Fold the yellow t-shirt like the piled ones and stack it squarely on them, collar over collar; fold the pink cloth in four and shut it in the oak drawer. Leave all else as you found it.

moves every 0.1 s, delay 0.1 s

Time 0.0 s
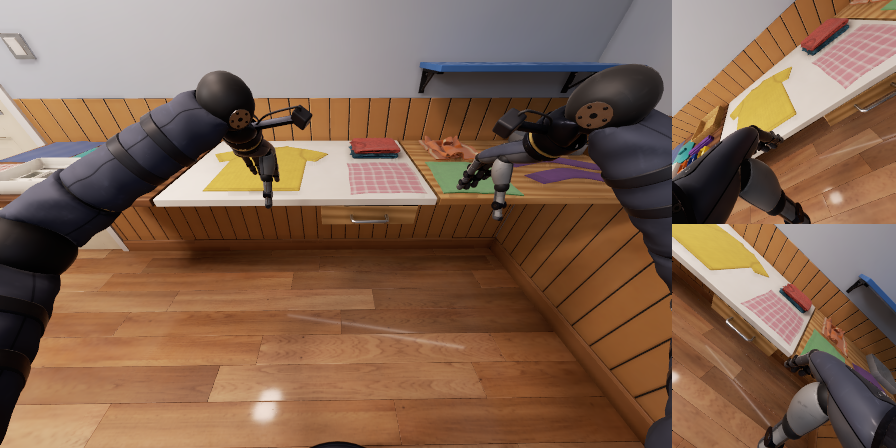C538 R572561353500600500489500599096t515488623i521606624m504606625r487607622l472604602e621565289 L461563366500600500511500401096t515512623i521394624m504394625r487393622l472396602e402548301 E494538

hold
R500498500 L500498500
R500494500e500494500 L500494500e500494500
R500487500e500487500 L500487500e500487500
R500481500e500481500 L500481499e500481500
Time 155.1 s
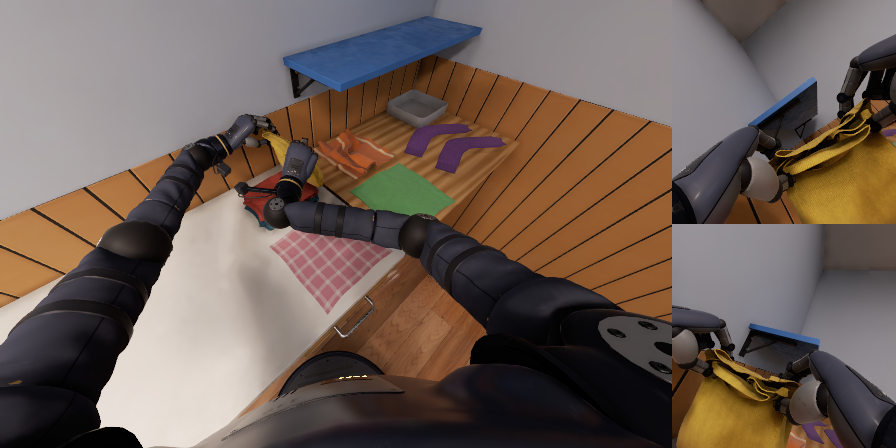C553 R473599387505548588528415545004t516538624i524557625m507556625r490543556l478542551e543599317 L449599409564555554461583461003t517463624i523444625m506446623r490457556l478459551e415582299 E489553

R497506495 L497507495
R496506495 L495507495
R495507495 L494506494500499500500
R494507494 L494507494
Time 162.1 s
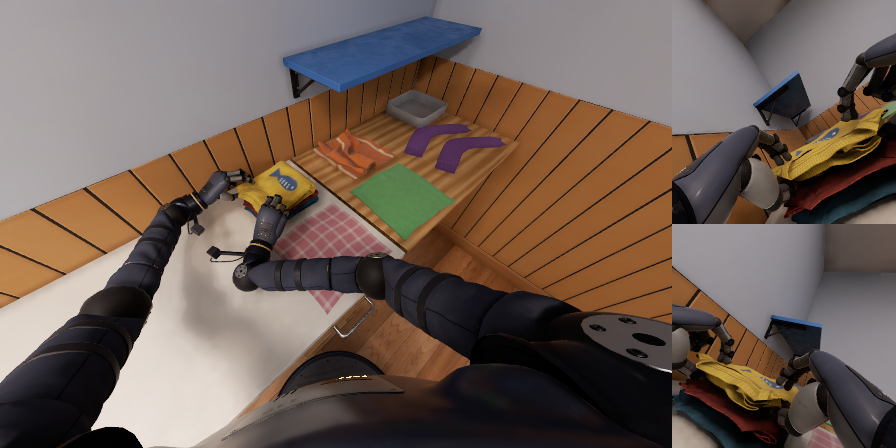C553 R451629362505548587529415545027t516525624i524567625m506568625r490540566l479539559e520609300 L425629385563555555462583460027t515474624i523432625m506432625r490460566l478461559e402602279 E489553

R498502487 L488502493500500500500
R498501486 L486502492t499508501
R497501485 L485502492
R497501484t498495501 L486502492
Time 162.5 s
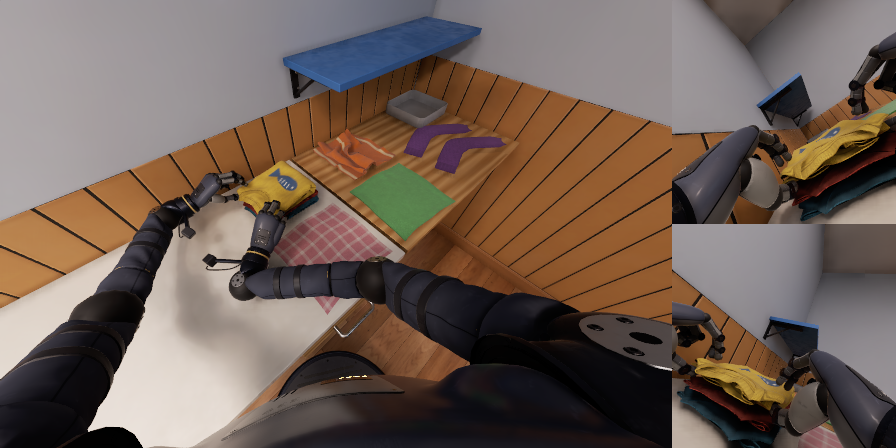C553 R451629356505548587529415545027t515525624i524567625m506568625r490540566l479539559e520611298 L419629382563555555462583460027t515475624i523432625m506432625r490460566l478461559e400603277 E489553

R498500484 L486501493e491497495
R498499485t499496501 L487498494t501498500
R498497487t500502500 L488497493t501494499
R498497488t501505500e498498500 L489497493t501493499
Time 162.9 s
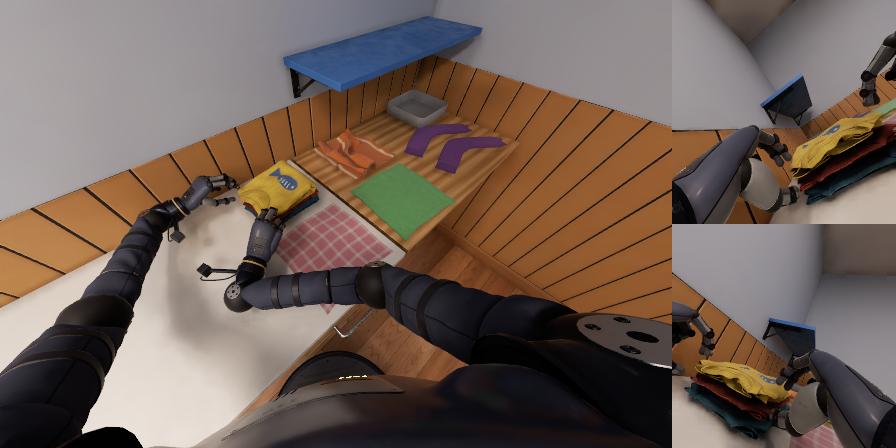C553 R450628350505548587528415545031t514521625i524567625m506568625r490540566l479539559e520612296 L414629379562555555462583460031t514478625i523432625m506432625r490460566l478461559e396602274 E489553

R498497488e498496503 L490497494
R499497490 L492497496
R499498493 L494498497
R500499496 L497499498
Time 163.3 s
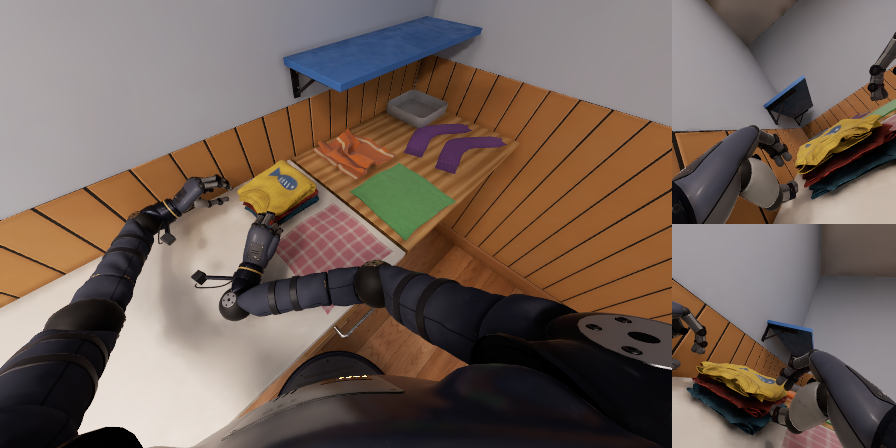C553 R449627346505548587528415545027t515526625i524567625m506568625r490540566l479539559e519611297 L410627377563555555462583460027t515474624i523432625m506432625r490460566l478461559e394601273 E489553

R500500498
hold
L500500500
R500499500t500496499i500504500m500504500 L500499499
R501494500498498499500t500488499i500512500m500512500 L500493495499499502500
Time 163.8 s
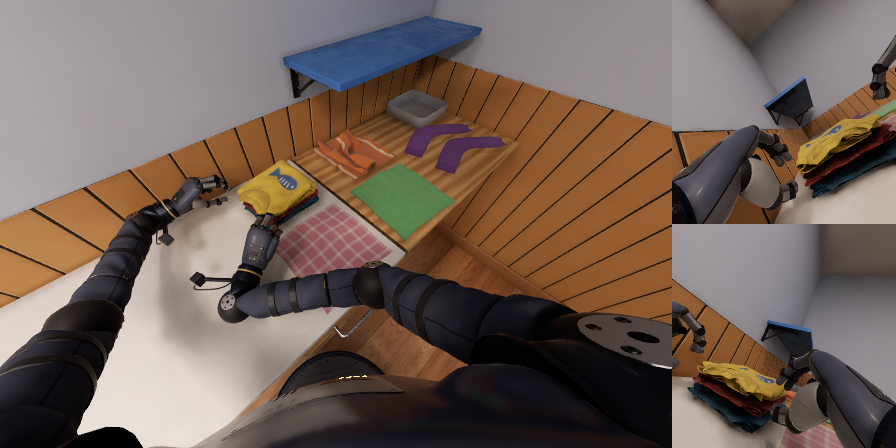C553 R449627345505548587528415545027t515526625i524567625m506568625r490540566l479539559e519611296 L410627376563555555462583460027t515474624i523432625m506432625r490460566l478461559e394601272 E489553

R503488500497496497500t500489500m500511500e512502506 L500487490498498503500
R504484499496494496500e517503506 L500482484497497504500
R505482500495494495500e518501508 L501479481497496505500
R505481503494493494500 L502477479497495506500
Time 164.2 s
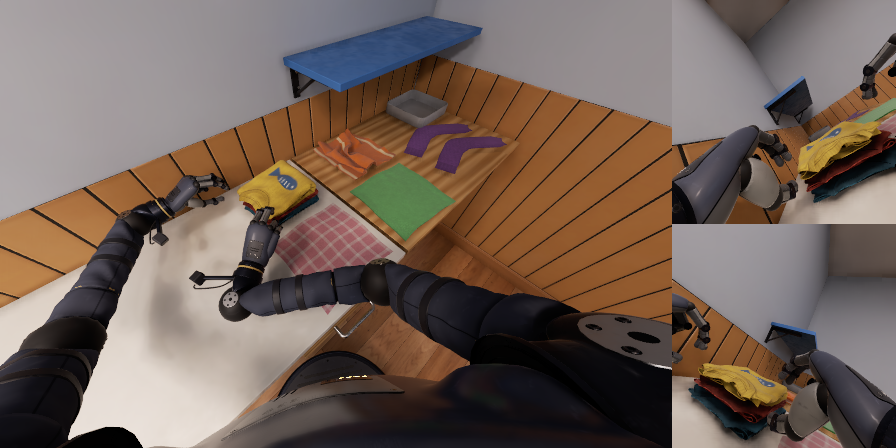C553 R450622345502553585521417551049t514515625i524579625m506579625r490540566l479539559e525612300 L410622372558560555459580456027t515474624i523432625m506432625r490460566l478461559e386602259 E489553

R506482505494492493500 L503478477496495506500
R507484506493492493500 L504480475495495506500
R507486507493492493500 L506482473495495506500e473476466
R507490508492491494500 L508485471494494506500e472468467
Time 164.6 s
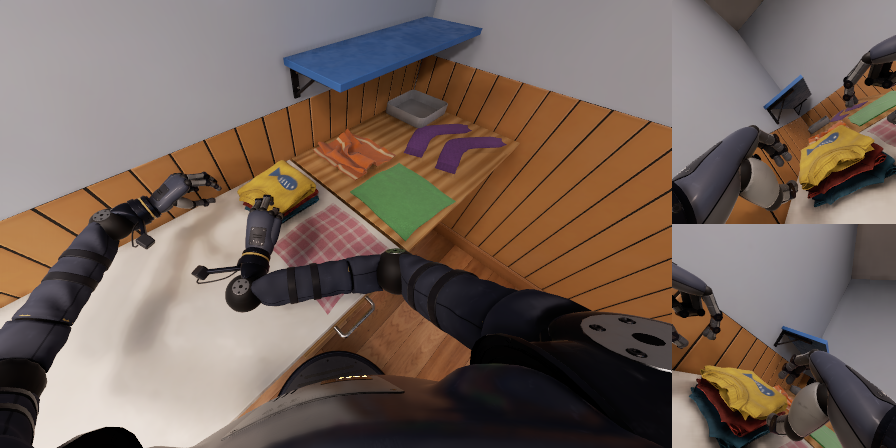C553 R453615347498561579507421561050t515514625i524579625m506579625r490540566l479539559e533610306 L411613362547569555456573447027t515474624i523432625m506432625r490460566l478461559e374595244 E489553

R508495510491490494500 L509487470492492505500
R509498513490490495500 L511488469491491505500
R509500516490491497500 L512489470491492505500
R507501516492493499500 L510492475493493504500
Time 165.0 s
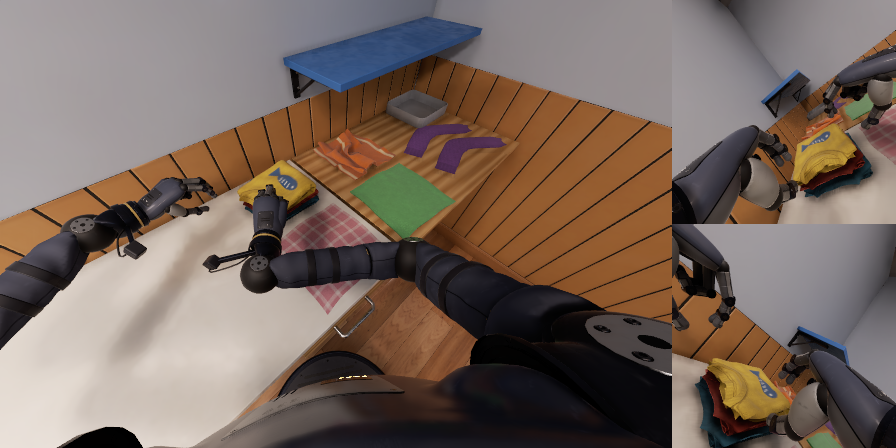C553 R456614351493571570491430571050t515514625i524579625m506579625r490540566l479539559e543607311 L414609349535579551457562434027t515474624i523432625m506432625r490460566l478461559e364576233 E489553

R505502513494495499500e515493508 L508495481495495503500
R504502512495496499500 L507496485496496502500
R504502512496496499500 L506496486496496501500
R505503514495496500500 L508496483495496502500
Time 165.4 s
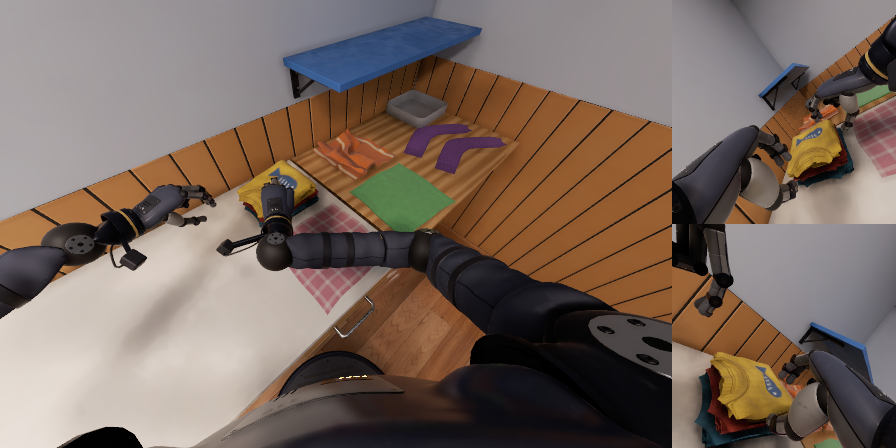C553 R458615357489578562484437576050t515514625i524579625m506579625r490540566l479539559e548605314 L417607340527584548460555427027t515474624i523432625m506432625r490460566l478461559e361564229 E489553

R506504517494495500500 L510497480494496503500
R506505519493494499500 L510497480494494503500
R506507522493494498500 L512497478494494503500
R506510525493494498500e514489508 L512497477494494503500
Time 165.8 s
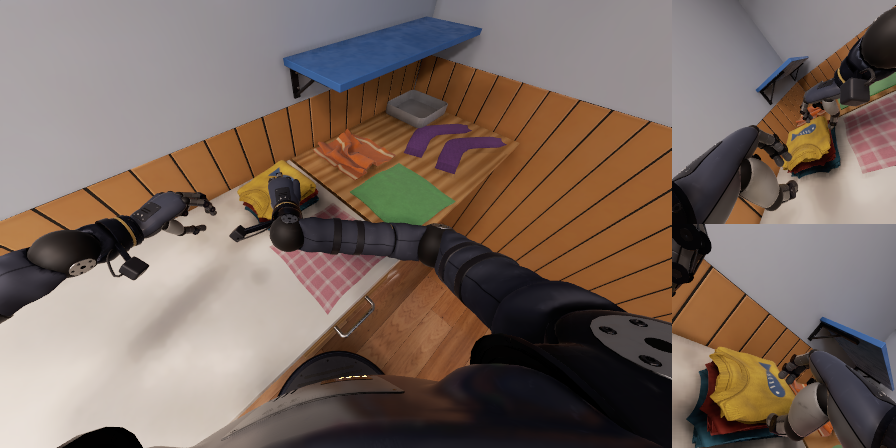C553 R460617364486583554477444580050t515514625i524579625m506579625r490540566l479539559e553602316 L421605332521588542464547420027t515474624i523432625m506432625r490460566l478461559e361562224 E489553

R506510523493494499500 L512497478495494503500
R506509520494495500500 L511498481496495503500
R504506513497497500500 L507499488497497502500
R502502505499499500500
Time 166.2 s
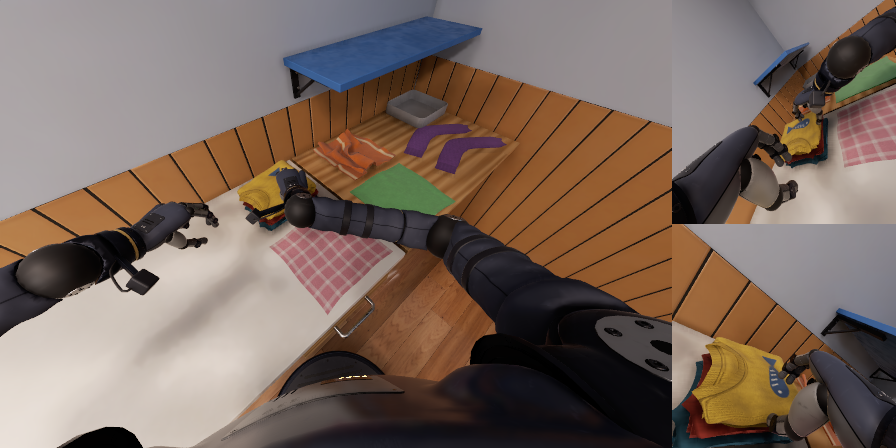C553 R462622373484588545470452583050t515514625i524579625m506579625r490540566l479539559e557599318 L426605323514592538468540414027t515474624i523432625m506432625r490460566l478461559e360560222 E489553

hold
hold
hold
R500500500t510505501i500508500m500502501
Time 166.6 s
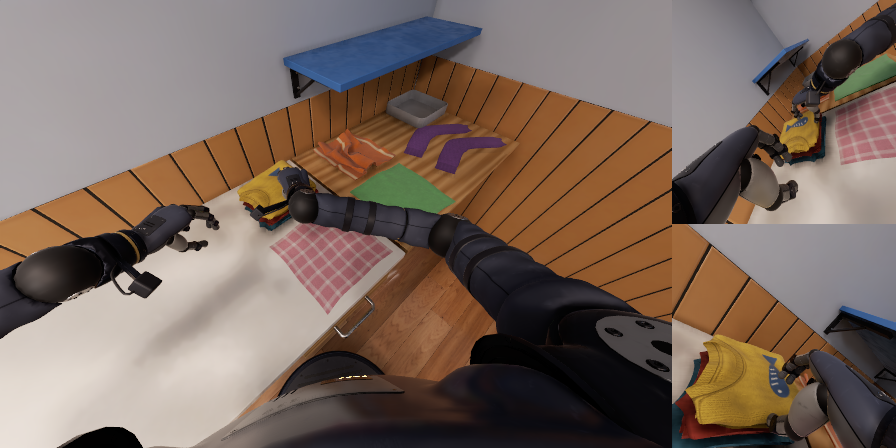C553 R462622373483588544470453583050t515514625i524579625m506579625r490540566l479539559e558599318 L426605322513592537468539414027t515474624i523432625m506432625r490460566l478461559e361560222 E489553

Rt538524495i501525497m500517503r500499510l500499503
Rt553547480i502547486m499545497r497519544l498504523
Rt542564463i502548478m498562482r491568551l489533544
Rt506567455i501533480r493600521l484572531
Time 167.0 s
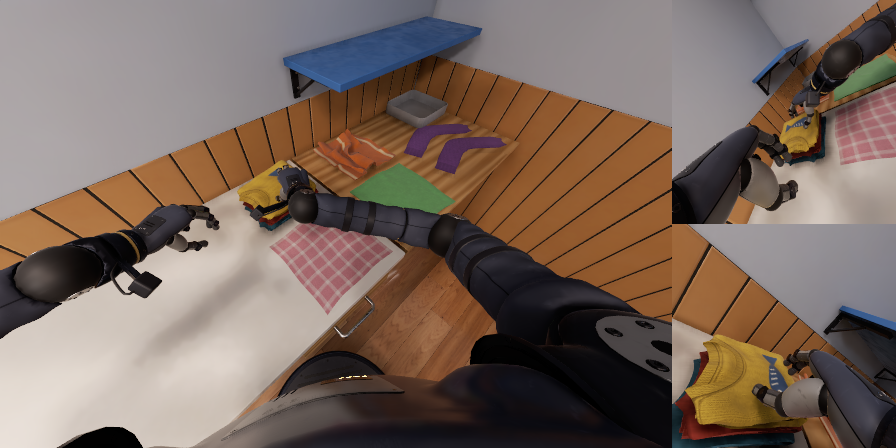C553 R462622373483588544470453583052t569557607i526624614m506624623r487559612l478543585e558599318 L426605322513592537468539414027t515474624i523432625m506432625r490460566l478461559e361560222 E489553

Rt488546467m499528481r496580492l483574505
Rt484524483i501509491m500512490
Rt492507495m500507493r500510491l498516489
Rt495502500r499508492l499508493
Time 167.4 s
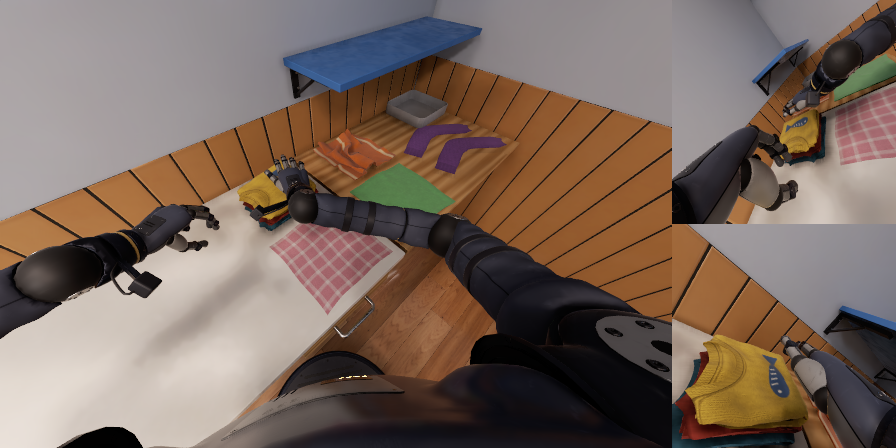C553 R462622373483588544470453583029t558603574i527642598m505653603r483639603l461617591e558599318 L426605322513592537468539414027t515474624i523432625m506432625r490460566l478461559e361560222 E489553

R500500505500498500500t498501500l499506494
R500501511500496500500
R501502516500495500500
R501504518500494500500
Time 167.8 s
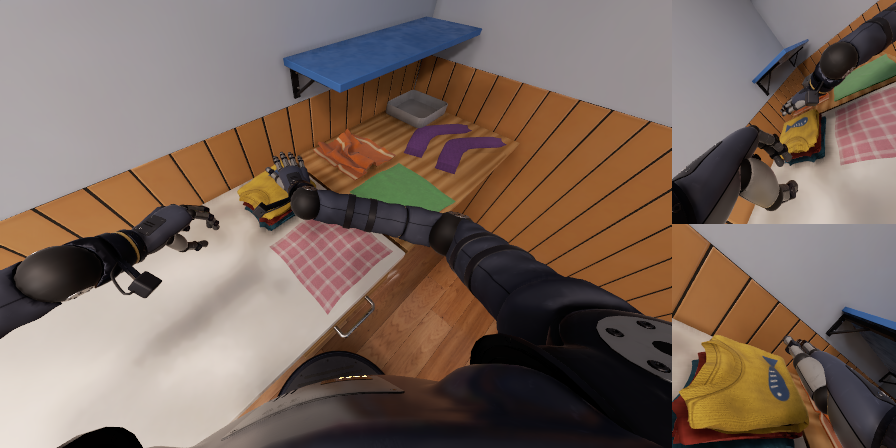C553 R462622377481588543466453581029t556604574i527643597m505654602r482645597l460623585e559597319 L426605322513592537468539414027t515474624i523432625m506432625r490460566l478461559e361560222 E489553

R501506519500492500500t501500500
R501508519500491500500
R501509519500491500500e505491506
R500511518500491500500t499500500e504491505
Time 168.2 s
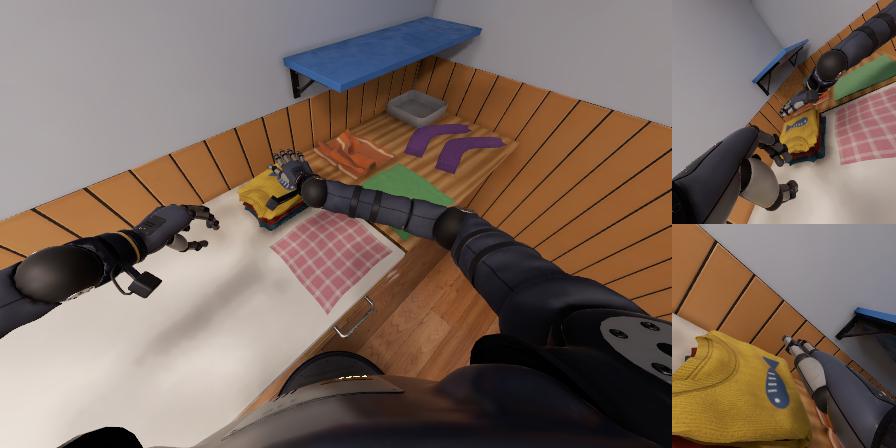C553 R462625386477588541456453576030t558603574i527643597m505654602r482645597l460623585e561594321 L426604322513592537468539414027t515474624i523432625m506432625r490460566l478461559e360560222 E489553

R501512517500491500500e502493504
R501512514500491500500e501494503
R500512511500494501500e499497502
R500512509500496501500t498501500
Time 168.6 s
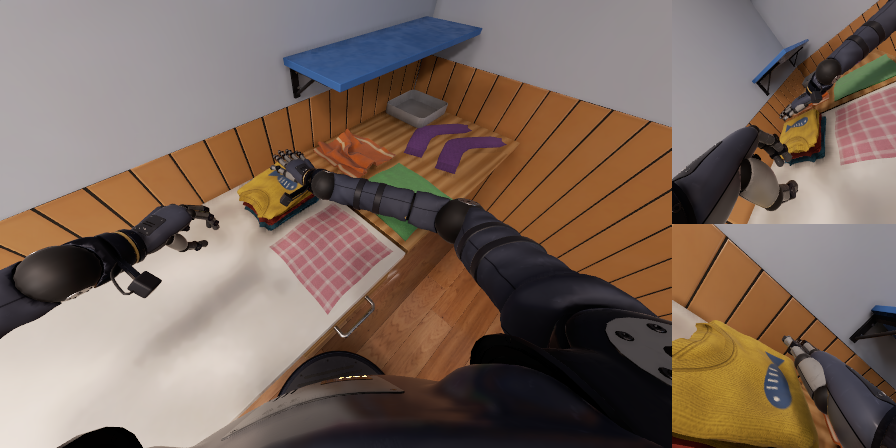C553 R462631392472588538447453571030t556603574i527643597m505654602r482645597l460623585e561591322 L426604322513592537468539414027t515474624i523432625m506432625r490460566l478461559e360560222 E489553

R499513506t500501500
R500511505500499500500
R500508502500499500500t500500501
Rt501500500
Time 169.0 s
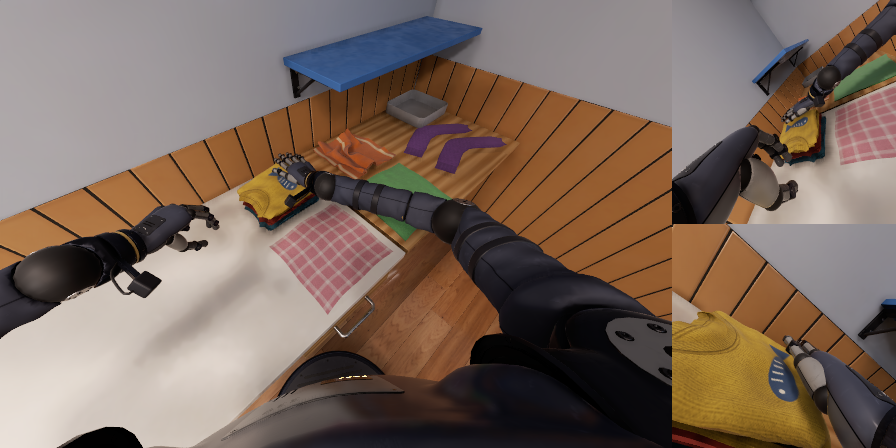C553 R461635394471588537445453569029t556604574i527643597m505654602r482645597l460623585e560592322 L426604322513592537468539414027t515474624i523432625m506432625r490460566l478461559e361560222 E489553

hold
hold
R500501500t499500500
R500503500
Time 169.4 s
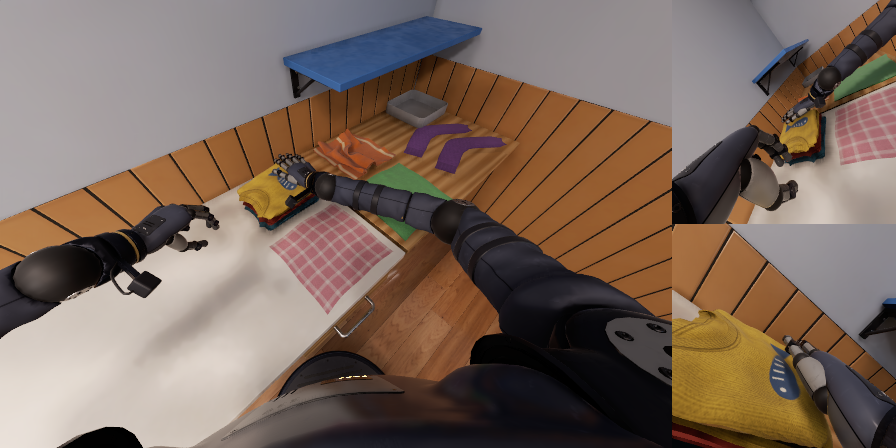C553 R461636394471588537445453569029t557604574i527643597m505654602r482645597l460623585e559592322 L426604322513592537468539414027t515474624i523432625m506432625r490460566l478461559e361560222 E489553

R500505500
R500505500
R500505500
R500505500
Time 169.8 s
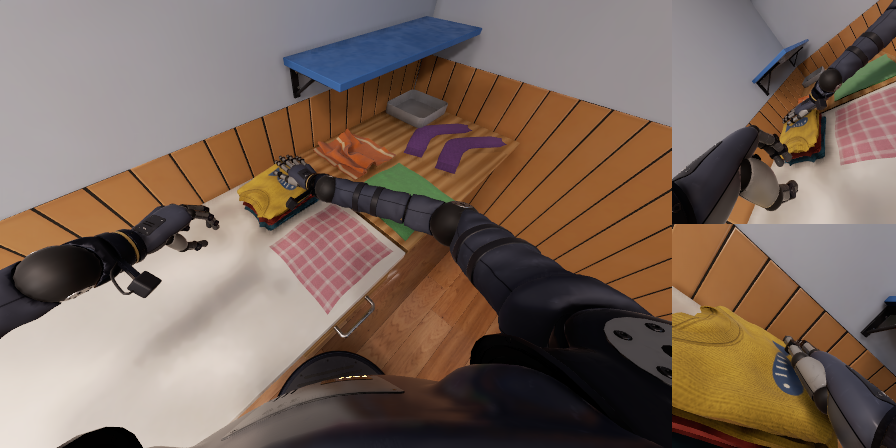C553 R461638394471588537445453569029t556604574i527643597m505654602r482645597l460623585e559593321 L426604322513592537468539414027t515474624i523432625m506432625r490460566l478461559e361560222 E489553

R500506500
R500506500
R500506500
R500505500
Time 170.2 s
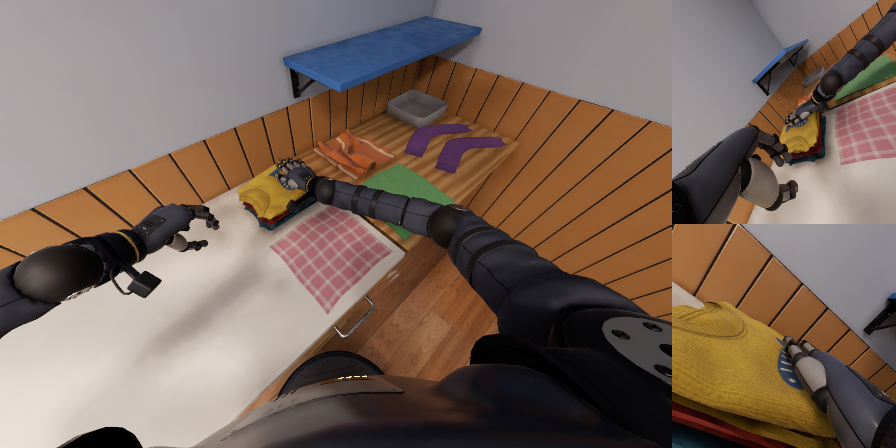C553 R461640394471588537445453569029t556604574i527643597m505654602r482645597l460623585e558595321 L426604322513592537468539414027t515474624i523432625m506432625r490460566l478461559e361560222 E489553

R500505500
R501506500
R501506499
R500506499
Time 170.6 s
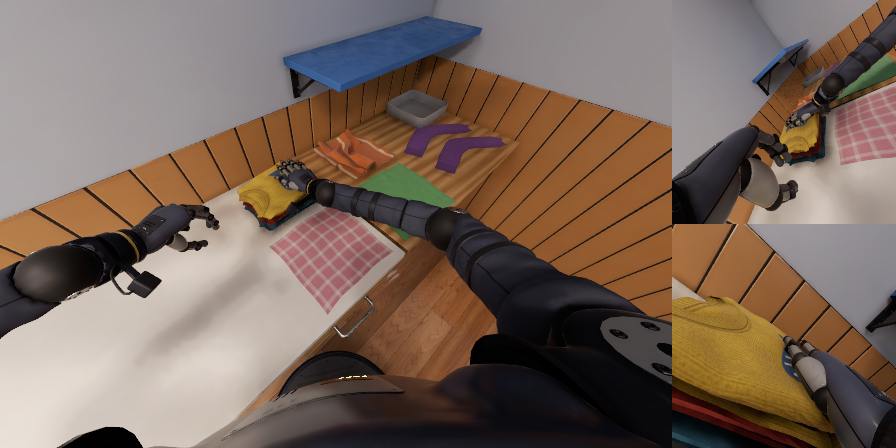C553 R462643394471588537445453569029t556604574i527643597m505654602r482645597l460623585e557596320 L426604322513592537468539414027t515474624i523432625m506432625r490460566l478461559e361560222 E489553

R500506500
R500506500
R500505500
R500506500
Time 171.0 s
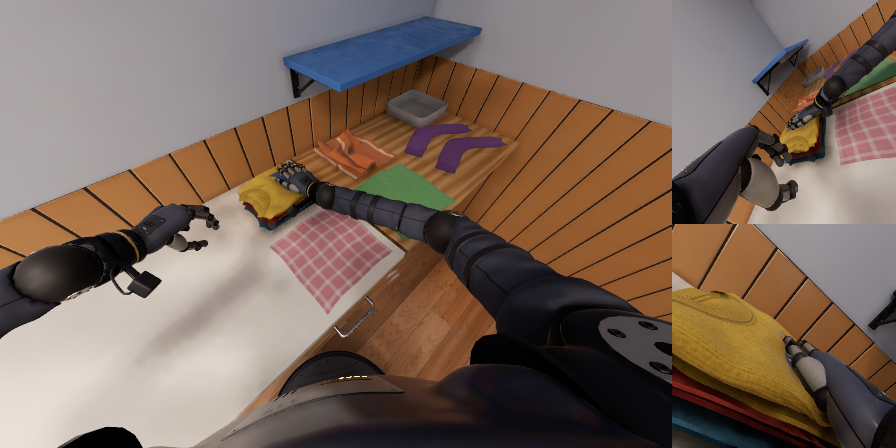C553 R461645394471588537445453569029t556604574i527643597m505654602r482645597l460623585e557597319 L426604322513592537468539414027t515474624i523432625m506432625r490460566l478461559e361560222 E489553

R500506500
R500506500t500500501
hold
hold
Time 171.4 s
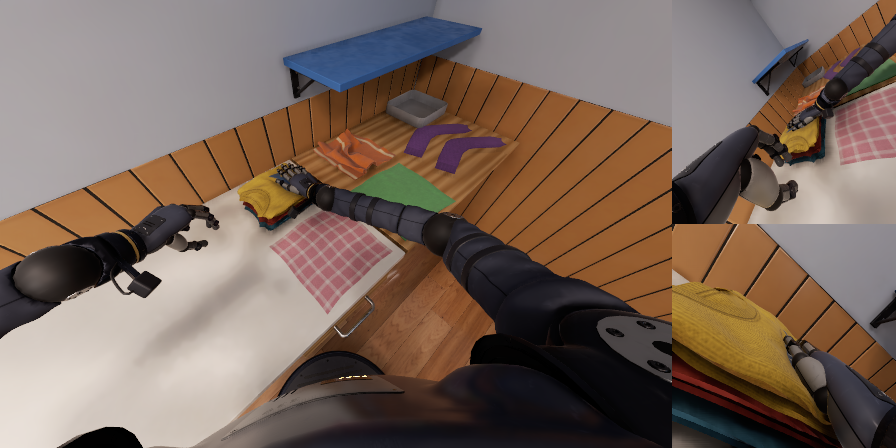C553 R461646394470588537445453569029t556604574i527643597m505654601r482645597l460623585e556598319 L426604322513592537468539414027t515474624i523432625m506432625r490460566l478461559e360560222 E489553

Rm500499501
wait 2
R501497501t501499501m500499501
R501491501
R502485501
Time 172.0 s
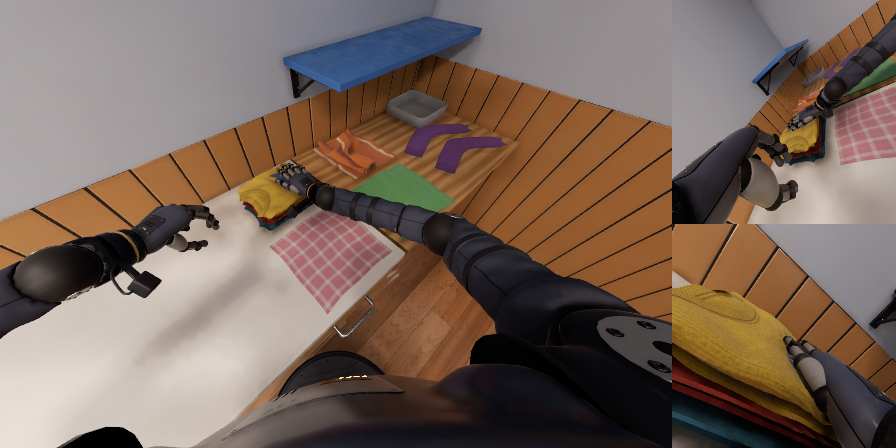C553 R461645394471588537445453569029t556604575i527643597m505653602r482645597l460623585e557597319 L426604322513592537468539414027t515474624i523432625m506432625r490460566l478461559e361560222 E489553

R501481500t499500500
R501479499e507488507
R502480498500501500500m500500499e507487507
R504481496499503499500e507490505
